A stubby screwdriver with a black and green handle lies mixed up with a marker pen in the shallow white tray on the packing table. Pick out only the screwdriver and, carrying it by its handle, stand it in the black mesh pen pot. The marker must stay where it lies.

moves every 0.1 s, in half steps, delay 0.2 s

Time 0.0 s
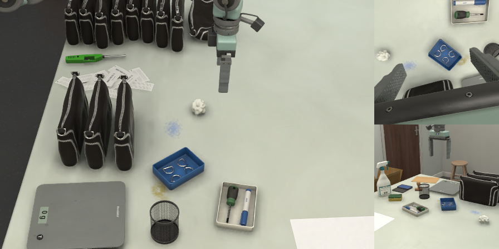C543 R534724539500600500500500400110e481649553

hold
B501495500
B504483500
B508469500
B509464499
B506469499
B502484500
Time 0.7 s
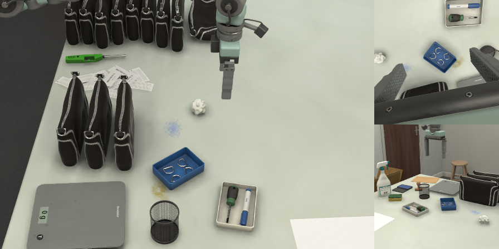C543 R536724530500600500500500400110e482649547

hold
hold
hold
hold
hold
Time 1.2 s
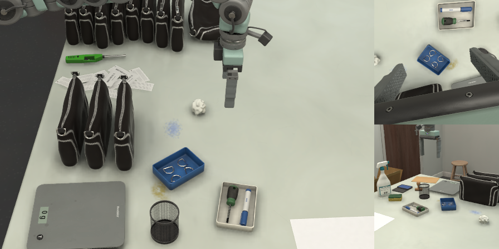C543 R537724524500600500500500400110e484649538

hold
R500506500
R500516500e500516500
R500530500e500530500
R498542500e500540500
R500550500e500548500
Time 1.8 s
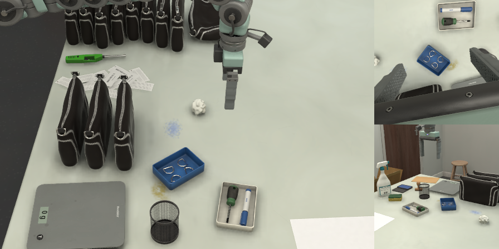C543 R537726524500600500500500400110e484650538

R500554500e500552500
R500550500e500550500
R500546500e500546500
R500542500e500544500
R500542500e500544500
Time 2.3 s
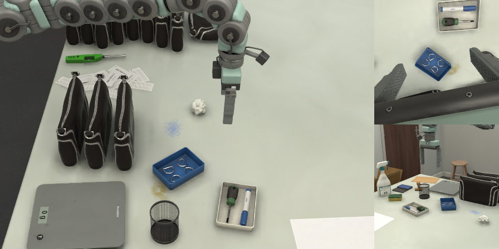C543 R537739524500600500500500400110e484662538

R500544500e500544500
R500544500e500544500
R500542500e500544500
R500544500e500544500
R500542500e500542500
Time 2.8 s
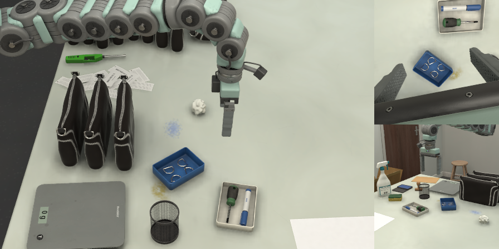C543 R537751524500600500500500400110e484674538

R500540500e500540500
R500532500e500536500
R498522500e498524498
Re500512500
Re500502500
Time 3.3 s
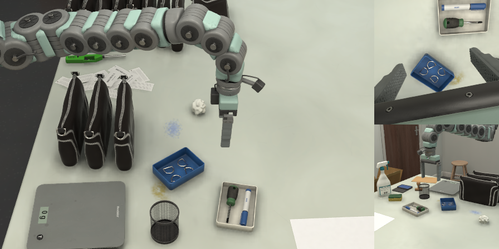C543 R537761524500600500500500400110e484685538

hold
hold
hold
R504504496498494500460
R503510494498486500460
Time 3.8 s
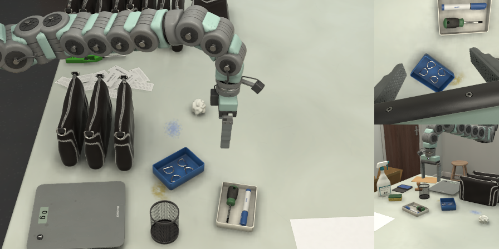C543 R537761524500600500500500400110e484686538

R505516490496476500460
R507522487494470501500
R509526485492466501500
R509530483492464501460
R511532483492462499460
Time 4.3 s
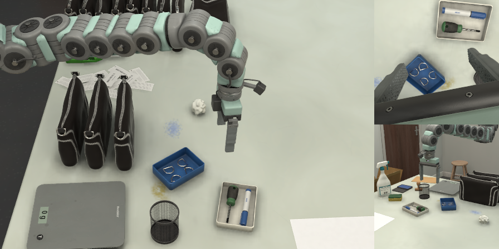C543 R538765522500600496519496402099e485688538

R511534485494462499460
R509536487494462501463e501536506
R509538483492462501500
R509540487492462501500e499538512
R513536487492462499500e497532512
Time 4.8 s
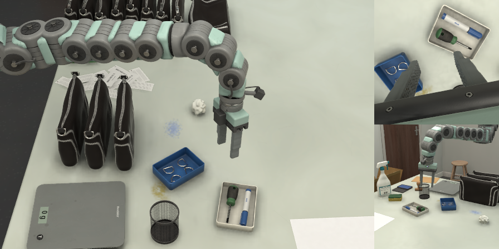C543 R540774518501600490551491414054e486693538

R511542487492462499500
R505548488492464501500
R509546489492464501500
R507550489492462501500
R507552487492462499500
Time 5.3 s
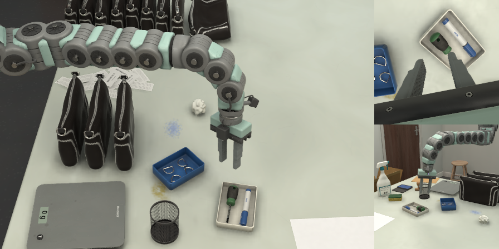C543 R542785514505599484577486438040e486702539

R507552489492462499500
R509550491494464499500
R505550492494468501500
R503540494494474499500
R502530496496482498500
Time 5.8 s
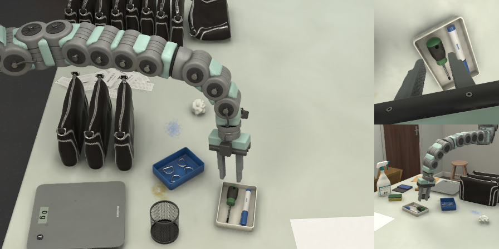C543 R544799512511598481593483468040e486706539

R502514500498490500500
Re481568518
R502500500
hold
R500498500500500498500
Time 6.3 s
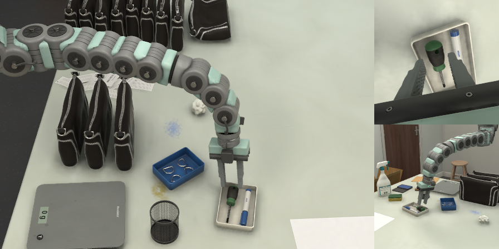C543 R545804511513597479596483479040e486712539

R504498502
hold
R502506498
R508514503
R512528505
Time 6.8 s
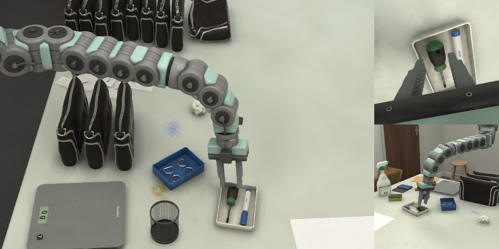C543 R545804511513597479596482479040e484717541

R512542503
R508544499
R506532499502500500500
R506516499
hold
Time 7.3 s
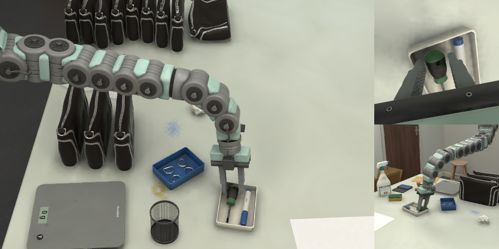C543 R547813512513597479596483479040e485725537

R502502502
hold
R502500498500500500493
hold
hold
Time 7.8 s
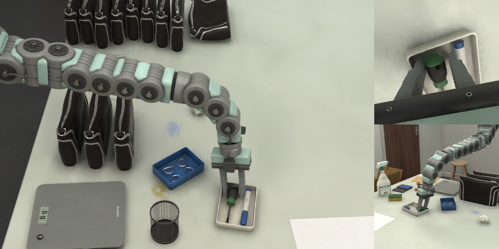C543 R548814512513597480596483479040e486726535

hold
hold
R500498500500500500493
hold
R500500502500500500493
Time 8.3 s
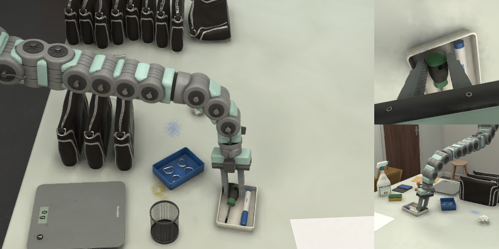C543 R548814511513597480596483479034e486726534

hold
hold
R502486498
R502470498500500498500e497482516
R500448498504502496500e492472523
R494434499508504495500
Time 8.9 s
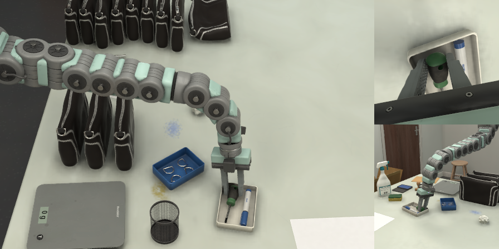C543 R547813511513597480596483479033e486725535

R487428493513508493500
R483430491521512490500
R475434490527512488500
R468432483531514485500
R464442481527514488500
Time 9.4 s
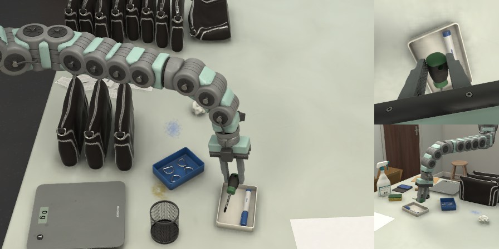C543 R547798510518598487594479474033e481714536

R473462484517508492500
R487478491510504495500
R493486491506504497500
R496486476508510495500
R497484470508510495500
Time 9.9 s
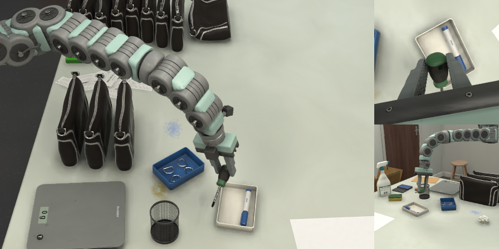C543 R539784507529595507588476459033e471701529

R493484487506504495500
R489488509504496498500
R489490509506498497500e492466481
R490488495506502497500e496470472
R485486493508504495500e496484472
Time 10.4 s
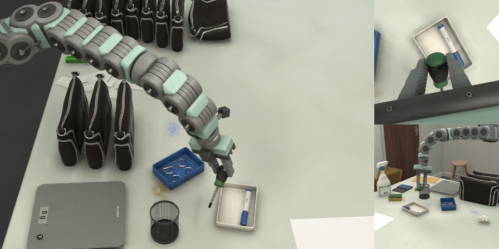C543 R537781504532594511586476454033e468698525

R471476487515508491500
R456464476524512482500e479486426
R447458469528516475500e472492406
R437462471527522469500e465498395
R433464474527526465500e456500389
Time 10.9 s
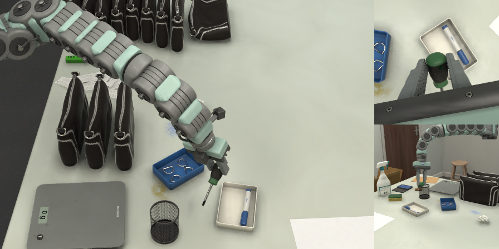C543 R533775501533591524584483449033e465690514

R429468474523532462500e446508386
R427470474519536460500e436514387
R428472478515540463500e426520390
R428474476513544467500e417526397
R430474476512546473500e407528406
